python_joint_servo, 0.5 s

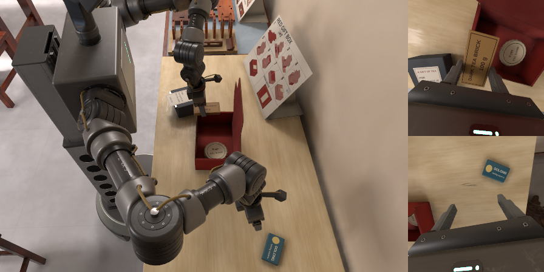R joints 127 69 -134 111 -67 0 -51, 473 -497 173, 22 0 -97, 1 -100 0, 94. L joints 107 -7 -108 118 -69 -2 27, 392 -20 143, 17 -1 -99, -11 -99 -1, 57. Torso joints 715. Base. Camera 271 -781 1028, 9 57 -82, 99 -17 0
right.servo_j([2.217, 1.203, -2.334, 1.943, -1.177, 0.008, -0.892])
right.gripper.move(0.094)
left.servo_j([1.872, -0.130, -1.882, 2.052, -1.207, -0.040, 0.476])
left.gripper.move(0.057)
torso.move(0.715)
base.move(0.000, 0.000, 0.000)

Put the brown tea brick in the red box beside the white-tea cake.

right.servo_j([1.864, 1.074, -2.276, 1.271, -1.030, 0.369, -2.190])
right.gripper.move(0.091)
left.servo_j([1.871, -0.209, -1.861, 2.002, -1.206, -0.037, 0.446])
left.gripper.move(0.051)
